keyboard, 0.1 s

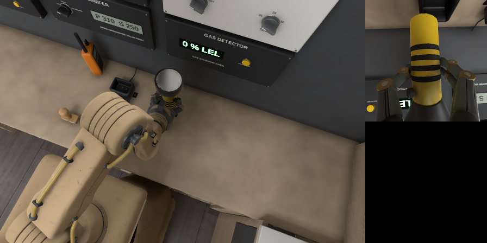R -28 670 316, 23 55 80, -96 -1 28, 39, tips 0 -28 122, 10 26 123, -10 25 123. Camera 824, 2 94 33, 100 -2 0

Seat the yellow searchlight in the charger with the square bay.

> a7 r1 w6 q1 x15
